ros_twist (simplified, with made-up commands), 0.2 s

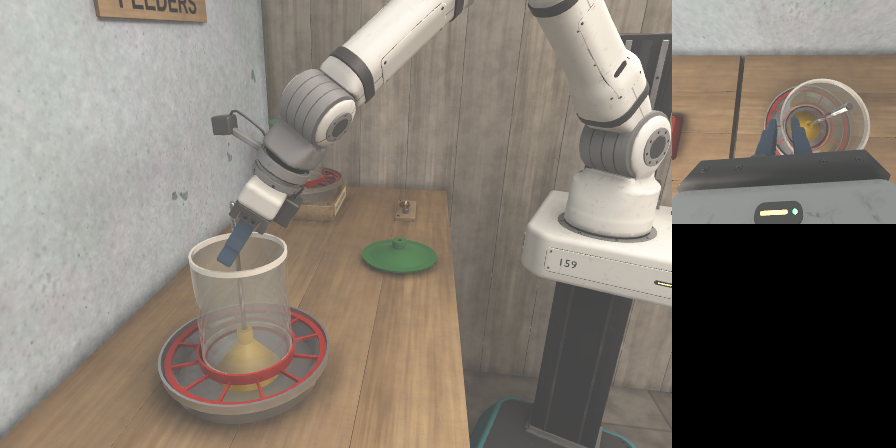R 629 -409 1030, 24 -49 -84, -89 -46 1, 20. Base. Camera 1032 21 1296, -78 -51 -37, -54 84 -1

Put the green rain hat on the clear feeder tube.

twist: {linear: {x: -0.163, y: 0.045, z: 0.077}, angular: {x: 0.00, y: -0.01, z: -0.36}}
gripper: {position: 0.060}
cmd_vel: {linear: {x: 0.000, y: 0.000}, angular: {z: 0.00}}
